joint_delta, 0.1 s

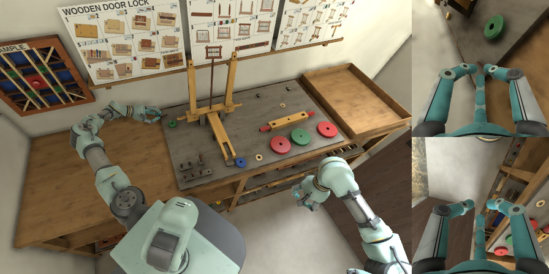R joints 97 45 -80 106 143 -128 63, 474 -230 987, 1 0 -100, 72 70 0, 28, tips 0 -22 147, 19 11 146, -19 11 146. L joints 85 82 -117 59 -19 59 124, 497 611 855, 72 -45 -53, -68 -61 -41, 14, tips 0 16 146, 13 -8 145, -12 -7 146. Torso joints 299. Base. Camera 34 -72 1780, 46 33 -83, 60 -80 2

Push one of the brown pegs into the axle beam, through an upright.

R500500500499500500500501t500500500i500501500m500500500 L624508460600263372816501t500501500i501500500m501500500 B500500500
